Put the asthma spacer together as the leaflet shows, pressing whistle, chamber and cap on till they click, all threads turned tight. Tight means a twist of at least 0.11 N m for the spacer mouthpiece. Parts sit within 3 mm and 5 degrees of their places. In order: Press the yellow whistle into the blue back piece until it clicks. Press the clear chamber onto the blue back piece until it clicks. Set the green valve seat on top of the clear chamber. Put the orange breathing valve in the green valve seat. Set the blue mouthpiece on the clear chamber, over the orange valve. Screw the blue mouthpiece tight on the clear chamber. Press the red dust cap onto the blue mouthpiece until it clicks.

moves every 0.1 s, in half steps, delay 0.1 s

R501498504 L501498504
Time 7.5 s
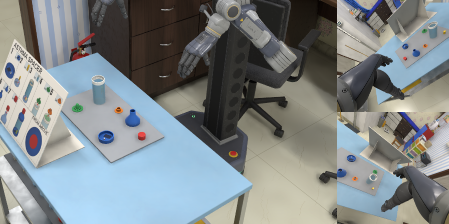C539 R447733676500600500416500446096t515488623i521606624m504606625r487607622l472604602e442705761 L524748619500600500585500553096t515512623i521394624m504394625r487393622l472396602e605747640

B502504504
B507513513
B513525526
R503502490 B518537539
L504506486 B522546548
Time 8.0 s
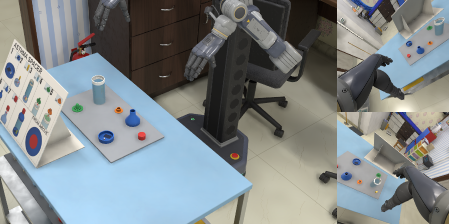C539 R452733664500600500419500442096t515488623i521606624m504606625r487607622l472604602e443705751 L532747611500600500581500558096t515512623i521394624m504394625r487393622l472396602e610747636

B525552554
B526554556
B525553554
B523548550
B519540542
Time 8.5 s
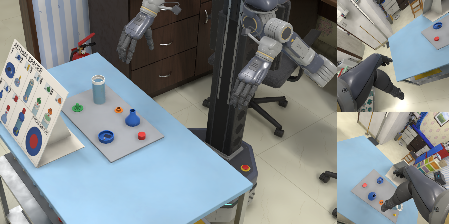C539 R479734612500600501432500427096t515488623i521606624m504606625r487607622l472604602e451705699 L567748577500600501568500573096t515512623i521394624m504394625r487393622l472396602e637747619

B515530532
B509518519
hold
hold
hold
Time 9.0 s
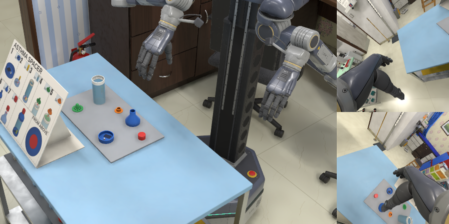C539 R492733594500600501438500421096t515488623i521606624m504606625r487607622l472604602e459705673 L584748566500600501562500579096t515512623i521394624m504394625r487393622l472396602e653747613

hold
hold
hold
hold
hold
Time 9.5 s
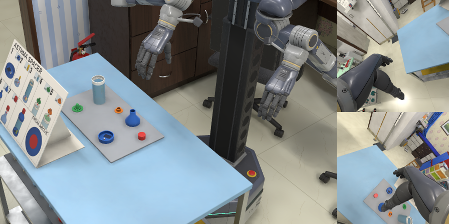C539 R492733594500600501438500421096t515488623i521606624m504606625r487607622l472604602e459705673 L584748566500600501562500579096t515512623i521394624m504394625r487393622l472396602e652747613

hold
hold
hold
Ri499500500m500490500r500497501
Ri497500500m500466493r500476499l501488505
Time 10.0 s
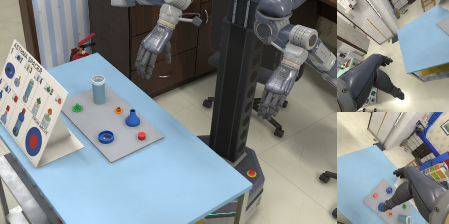C539 R492733595500600500438500421096t515488623i521606624m504604625r487606622l472604602e459705673 L583748566500600500562500579096t515512623i521394624m504394625r487393622l472396602e652747613

Ri495500500m501445471r501442481l504457504
Ri495500500m502452457r502441455l507438480
Rm502474462r503463450l506451456
Rm501493480r501490468l503479457
Rm500498493r501499489l500498479
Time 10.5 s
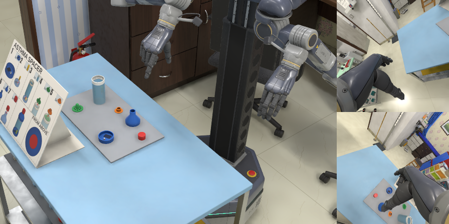C539 R492733595500600500438500421072t515488623i515605624m506544581r490540575l479538574e459705673 L583748567500600500562500579096t515512623i521394624m504394625r487393622l472396602e652747613

Rm500500495l500500495
Rm500500496r500500498l501500498
Rr500501496l500501496
Rr500500498l501500498
Rr500500498l500500499
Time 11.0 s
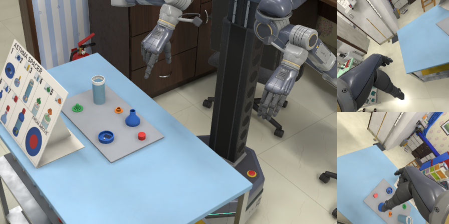C539 R492733595500600500438500421072t515488623i515605624m506544574r490540567l479538560e459705673 L583748567500600500562500579096t515512623i521394624m504394625r487393622l472396602e652747613

hold
Rl500501499
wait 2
R499480504500502500500t500503501i500492502
R497458508500506500500t500511502i500483502
R492434515500510500500t500511501i500484501
R482420528500512500500t500512500i500489500
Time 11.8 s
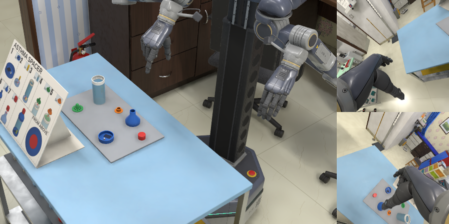C539 R491727596500600501436500423059t515495625i515593626m506544574r490540566l479539559e460703673 L583748567500600500562500579096t515512623i521394624m504394625r487393622l472396602e652747613

R465426550500514500500t500510500i500490500e493478519
R448446570500516500500t500511500i500488500e476498529
R438476580500516500500t500512500i500489500e460514545
R436504584500516500500t500510500i500488500e451512564
R436526584500516500500t500510500i500494500e449516574
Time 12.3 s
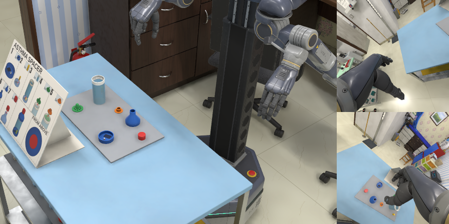C539 R479714611500600500426500433033t515512625i515576626m506544574r490540566l479539559e456699680 L583748567500600500562500579096t515512623i521394624m504394625r487393622l472396602e652747613

R440538583500516500500t500509500i500494500e451526576
R443548579502516500500t500509500e457526581
R445554575502516500500t501510498i502485497m500500499r500500499l500500499e463532580
R447560574502514500500t500502500i500499500m500499500r500501500l500499500e469536580
R448564572500514500500t499501500m500500501e477536582
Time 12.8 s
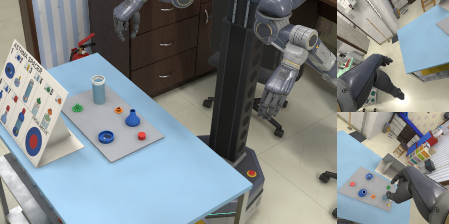C539 R463726632500600500417500445011t516526624i516562624m506544574r490540566l479539559e443706702 L583748567500600500562500579096t515512623i521394624m504394625r487393622l472396602e652747613

R450568568500516500500m500500501l500500501e482530588
R453570564500516500500e490526587
R453574562500516500500e500514589
R455578560500516500500r500499500e506510586
R460580557500516500500e508520576
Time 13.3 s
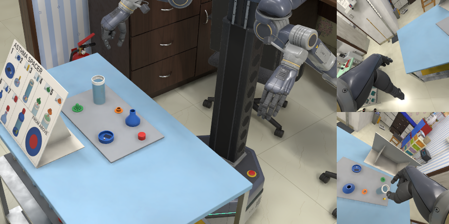C539 R450746649500600500409500458015t515526624i516568626m506544575r490541566l479539560e439713726 L583748567500600500562500579096t515512623i521394624m504394625r487393622l472396602e652747613

R460582553500516500500e507540564
R463586549500514500500e510548556
R465590548500514500500e513548550
R470592544500516502500e514548542 Le498502498
R474594539500516502500e515556534
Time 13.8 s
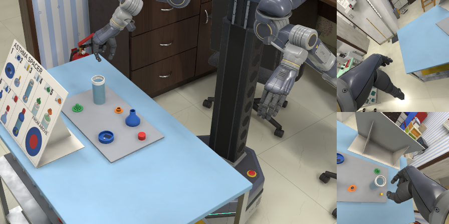C539 R439770663500600500404500471015t515526624i516568626m506544575r490540566l479539560e442723745 L583748567500600500562500579096t515512623i521394624m504394625r487393622l472396602e652747613

R477598533500516500500e517568525
R480600528500516500500e516564516
R487590518500514500500e511550506
R492574511500512502500e506534499
R497552508e505524495
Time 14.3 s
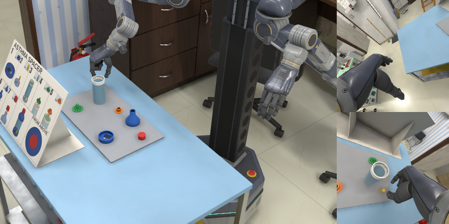C539 R434796670500600500401500485015t515526624i516568626m506544575r490540566l479539560e446739751 L583748567500600500562500579096t515512623i521394624m504394625r487393622l472396602e652747613

R501530504500502500500
R502512502500502500500
hold
hold
hold
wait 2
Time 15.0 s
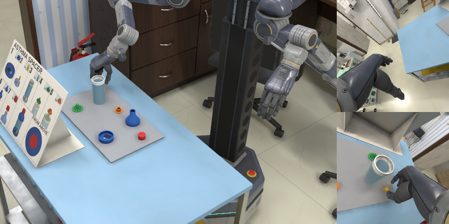C539 R434802670500600500401500488015t515526624i516568626m506544575r490540566l479539560e446743751 L583748567500600500562500579096t515512623i521394624m504394625r487393622l472396602e652747613

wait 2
R499498504
hold
R502498502
hold
R502502500
R504516501
R504530499
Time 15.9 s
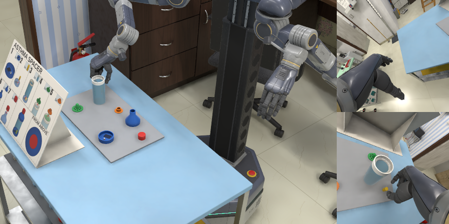C539 R434802670500600500401500488015t515526624i516568626m506544575r490540566l479539560e447743751 L583748567500600500562500579096t515512623i521394624m504394625r487393622l472396602e652747613

R504528499
R502520500
R502510502
hold
R500500502
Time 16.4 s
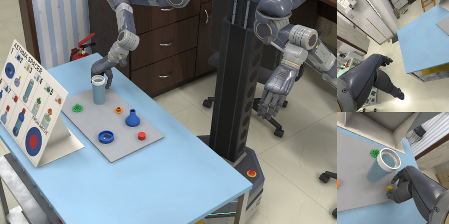C539 R435808670500600500401500487015t515526624i516568626m506544575r490540566l479539560e447746750 L583748567500600500562500579096t515512623i521394624m504394625r487393622l472396602e652747613

hold
Rt501504500i500495500
Rt501505500i500494500
Rt500505500i500494500
Rt500504500i500493500
Rt500504500i501494500
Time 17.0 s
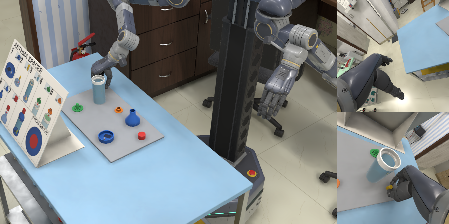C539 R435808670500600500401500488007t515531624i516562626m506544575r490540566l479539560e447747751 L583748567500600500562500579096t515512623i521394624m504394625r487393622l472396602e652747613

Rt500504500i501493500
Rt500502500i501494500
Rt500504499i501494498m500500499r500500499l500500499
Rt500508497i501490496m500500497r500500497l501500497
R502500502t501511496i501490495
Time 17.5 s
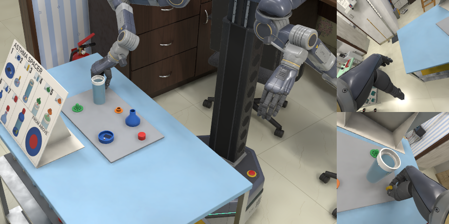C539 R435808670500600500401500488003t515532625i516556626m506544574r490540566l478539559e447746751 L583748567500600500562500579096t515512623i521394624m504394625r487393622l472396602e652747613

R502496502t501513496i501489496m500500497r500500497l501501497
R500486502m500500497r500500497l501500497
R500470500500496500500t501511497m500500497r500500497
R502446498500490500500i502488496m500500497r500500497l500500498e493468505
R501422494500486500500e489450505
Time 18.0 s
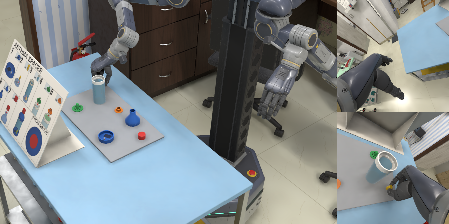C539 R435803670500600500401500485001t515534624i516556626m506544569r490540561l479539555e447745751 L583748567500600500562500579096t515512623i521394624m504394625r487393622l472396602e652747613

R502406486500482500500t502511497m500500497r500501497l500500498e488446500
R506400475500480500500e485446490
R507402463500480500500m500500497l500501498e483452477
R507406452500480500500e481452463
R508416439500480498500m500500497r499501499e477454448
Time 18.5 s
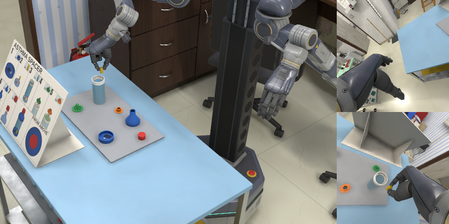C539 R436778663499600500405499469002t515533624i516556626m506544565r491540558l479540552e444731749 L583747567500600500562500579096t515512623i521394624m504394625r487393622l472396602e652747613

R510426429500478498500e478464436
R511438417500478500500m500501498l500501499e482470427
R510450411498480502500r500501499e487468417
R513468405498480500500
R514482399498480500500
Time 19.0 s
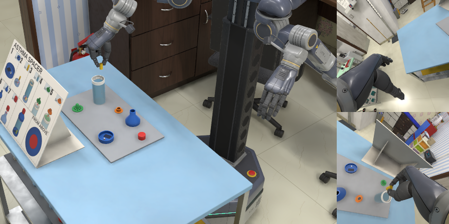C539 R438761641500600500413500451002t515533624i516556626m506545563r490542556l478541551e439721731 L583748567500600500562500579096t515512623i521394624m504394625r487393622l472396602e652747613

R512498399500480500500
R512514401500480502500e506504414
R511532405498480502500e508516426
R512546411498480500500e511526433
R511564421498480500500e514534439
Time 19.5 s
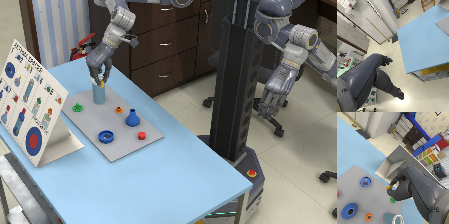C539 R442764613500600501424501435002t515533624i516556626m506545563r490542556l478541551e439721708 L583748567500600500562500579096t515512623i521394624m504394625r487393622l472396602e652747613

R508574428498480502500e515540450
R506586442498480502500e516550458
R504592454498480500500e514550472
R502594470498480500500e512550484
R500590484498482500500e511550491
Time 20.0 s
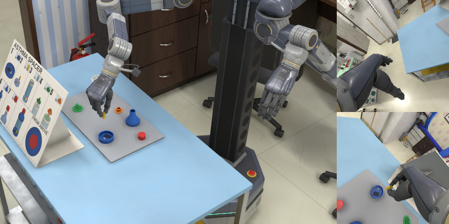C539 R444788595500600501440501420002t515533624i516556626m506545563r490542556l478541551e444734694 L583748567500600500562500579096t515512623i521394624m504394625r487393622l472396602e652747613

R501570494498486500500e508540497
R500546500498492502500e504524501
R499526504498496502500
R499514504
hold
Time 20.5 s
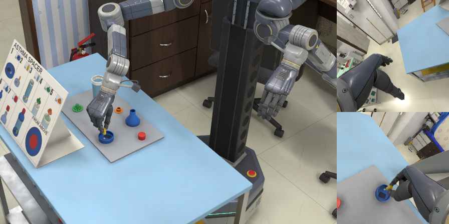C539 R444800593500600500446500416002t515533624i516556626m506545563r490542556l478541551e445740694 L583748567500600500562500579096t515512623i521394624m504394625r487393622l472396602e652747613

R500502502
hold
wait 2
R501502504
R501506504
R500510502
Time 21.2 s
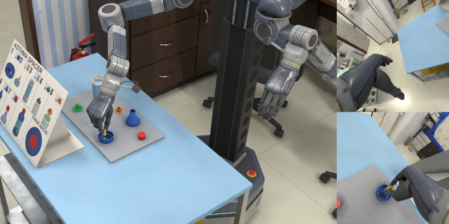C539 R444801593500600500446500416002t515533624i516556626m506545563r490542556l478541551e445741694 L583748567500600500562500579096t515512623i521394624m504394625r487393622l472396602e652747613

R498510502498500502500
R500510502
R500510502
R500510502
R500510502
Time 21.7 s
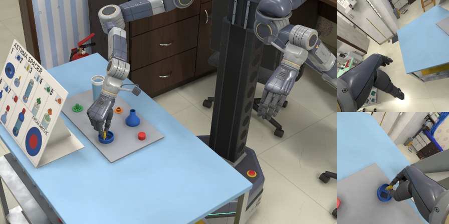C539 R444804593499600499446499416002t515533624i516556626m506545563r490542556l478541551e446743694 L583748567500600500562500579096t515512623i521394624m504394625r487393622l472396602e652747613

R500508502
R500504502
hold
hold
Rt501508498i501492497r500501500
R501496504t500503499i500497499
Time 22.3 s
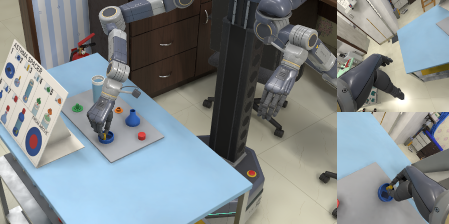C539 R444806593499600499446499416002t515533624i516556626m506545563r490542556l478541551e446744694 L583748567500600500562500579096t515512623i521394624m504394625r487393622l472396602e652747613

Rt500499500i500501500r500499500
R500496502t500498500i500502500r500499500
R500492502t500497500i499503500
R500488502t500496500i499504500
R500486502t500496500i499507500m500499505r500500503l500500503
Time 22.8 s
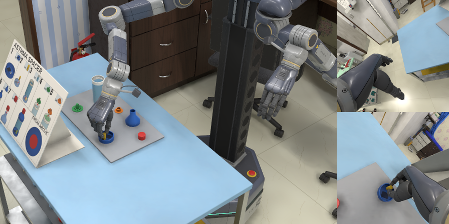C539 R444805593499600499446498416006t515531624i516558626m506545563r490542556l478541551e446744694 L583748567500600500562500579096t515512623i521394624m504394625r487393622l472396602e652747613

R500488502t500499500i499505499m500499504r500499503l500499503
R502492502t500501500m500499507r500499507l501498506
Ri500501500l500499504
Rm500501504l500500503
Rm500501503r500500502l500500502
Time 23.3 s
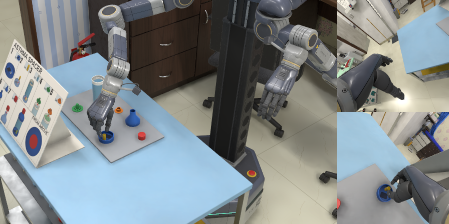C539 R444803593499600499446498416010t515529624i515565625m506543569r490540563l479540557e446743694 L583748567500600500562500579096t515512623i521394624m504394625r487393622l472396602e652747613

Rt500504500i500495500m500500504r500500503l501499503
Rt500505500i501494500r500500502l501499502
Rt500505500i501494500
Rt500504500i501494500
Rt500504500i500494500
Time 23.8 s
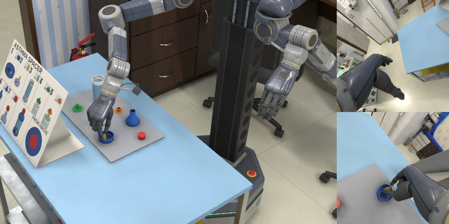C539 R444803593499600499446498416003t515533624i516560626m506544574r490540566l479539560e446743694 L583748567500600500562500579096t515512623i521394624m504394625r487393622l472396602e652747613

Rt500504500i501494500
Rt500504500i501494499
Rt500505500
R500500502t500505500
R500504502t500503499i500497499
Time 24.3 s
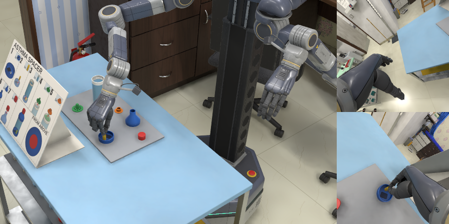C539 R444803593499600499446499416000t515539625i517551626m506544574r490540566l479539560e446743694 L583748567500600500562500579096t515512623i521394624m504394625r487393622l472396602e652747613

R500510502t500505498i500494498m500500498r500500498l500500498
R500514502i501494498m500500497r500500497
R499514504t501509497i502490497m500500497l500500497
R499520504t503519493i504480492m500500497r500500497e502504498
R499524504t504528487i506471485m500500497r500500497l501501498e503504496
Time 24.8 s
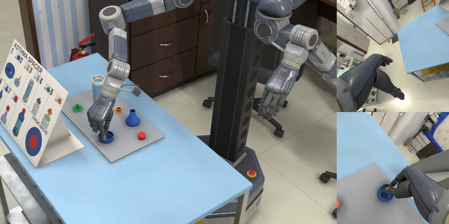C539 R444804593499600498446498416000t515540624i517551625m506544572r490540563l479539557e446744694 L584747567500600500562500579096t515512623i521394624m504394625r487393622l472396602e652747613

R499526504m500500497r500500497l501501498
R497524504t505529487i506472485m500500497r500500497l500501498
Rt505528487i506473485m500500497l500500498
Rt504523491i504478489m500500497r500501498l500500498
Rt503518494i503483493m500501498l500501498
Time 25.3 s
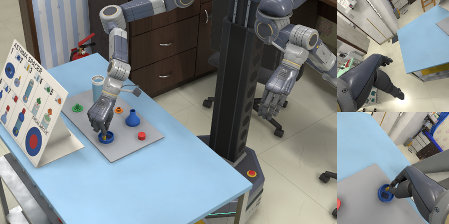C539 R444805593499600498446498416000t513541624i517549625m507544567r490540559l479540554e446743694 L584748567500600500562500579096t515512623i521394624m504394625r487393622l472396602e652747613

R497516504t503512496i502489495r499502500l500501500
R497506504t502504499i500497499m500500502r499501502l500500502
R497490506t502505499m500499505r500500504l500499503
R496470512t503511497i502490497m500499504r500499503
R495448540t502513496i502488496r500499501
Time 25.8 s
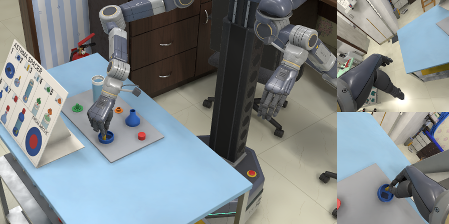C539 R444803593499600499446499416000t514541624i517551626m507544568r490541561l478540555e445742695 L583748566500600501562500579096t515512623i521394624m504394625r487393622l472396602e652747613

R490436569i502487495m500500499r500500499e473470561
R486438589t502513495l501500499e473468577
R483446597t502502500i500500501m500500501r500500501l501500500e478474588
R482452599502500498500t502502500m500500503r500500502l501500502e483474593
R482454601m500500504r500499503l500499503
